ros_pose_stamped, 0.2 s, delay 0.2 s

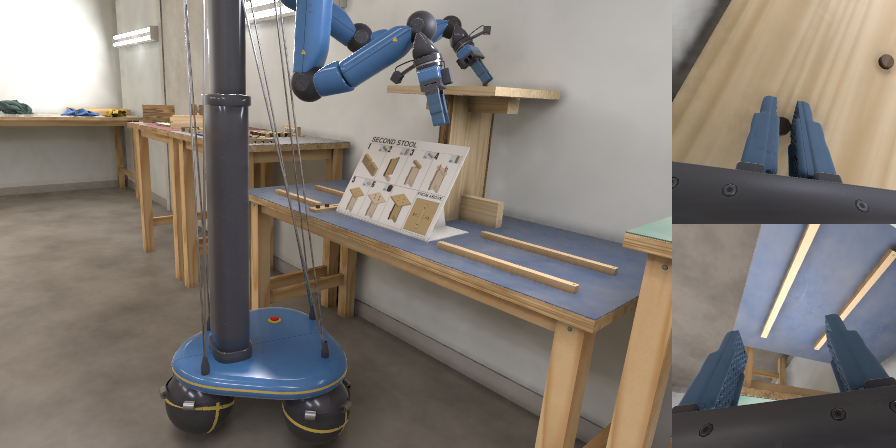R 295 -461 1046, 19 -24 -95, 72 69 -3, 67. L 728 -134 1170, 30 -59 -75, -89 -46 0, 15. Base. Camera -463 -1422 1089, 43 86 -26, 90 -44 4
right_pose: {position: {x: 0.2950, y: -0.4612, z: 1.0457}, orientation: {x: 0.387, y: 0.909, z: -0.074, w: 0.138}}
right_gripper: {position: 0.0673}
left_pose: {position: {x: 0.7275, y: -0.1343, z: 1.1703}, orientation: {x: 0.799, y: -0.488, z: 0.301, w: 0.183}}
left_gripper: {position: 0.0146}
base: {forward: 0.0000, left: 0.0000, turn_left: 0.000}

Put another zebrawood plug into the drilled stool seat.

right_pose: {position: {x: 0.2949, y: -0.4611, z: 1.0460}, orientation: {x: 0.387, y: 0.909, z: -0.074, w: 0.138}}
left_pose: {position: {x: 0.7290, y: -0.1382, z: 1.1627}, orientation: {x: 0.799, y: -0.488, z: 0.301, w: 0.183}}
left_gripper: {position: 0.0000}
base: {forward: -0.0001, left: 0.0000, turn_left: 0.000}
